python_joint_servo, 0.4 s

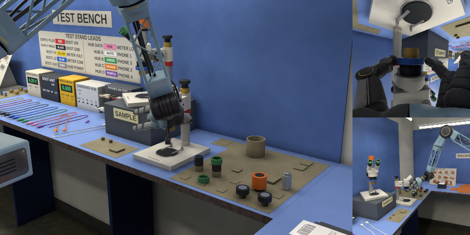R joints 10 50 -2 112 -55 -52 -71, 843 14 150, 74 50 -46, -55 83 1, 72, tips 0 -50 176, 30 120 160, 0 46 178, -30 118 163. Torso joints 623. Base. Camera -323 -855 599, 78 56 -29, 58 -82 -2
arm.servo_j([0.178, 0.866, -0.038, 1.961, -0.958, -0.913, -1.246])
arm.gripper.move(0.072)
arm.move_thumb(0.000, -0.050, 0.176)
arm.move_index(0.030, 0.120, 0.160)
arm.move_middle(0.000, 0.046, 0.178)
arm.move_ring(-0.030, 0.118, 0.163)
torso.move(0.623)
base.move(0.000, 0.000, 0.000)

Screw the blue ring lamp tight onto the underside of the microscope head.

arm.servo_j([0.035, 0.858, -0.051, 2.071, -0.380, -0.907, -1.422])
arm.move_thumb(0.000, -0.049, 0.176)
arm.move_index(0.030, 0.124, 0.158)
arm.move_ring(-0.030, 0.125, 0.157)
base.move(0.000, 0.000, -0.001)
